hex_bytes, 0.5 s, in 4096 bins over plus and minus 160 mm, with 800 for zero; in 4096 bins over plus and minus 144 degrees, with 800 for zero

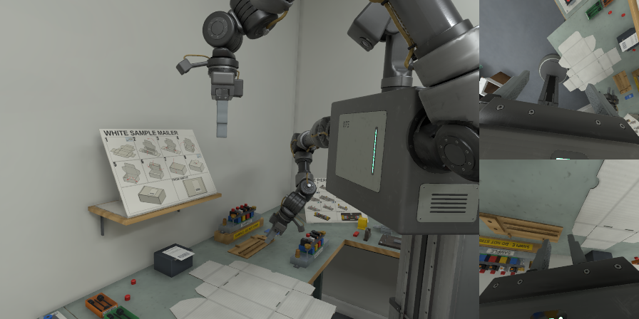R 142 488 1180, -46 85 26, -21 18 -96, 34. L -41 14 630, 0 100 0, -8 0 100, 110. Camera 605, 0 12 99, 100 -3 0

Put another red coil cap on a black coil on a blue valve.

444B9B9D081978B8AFB1F800800800800800800000
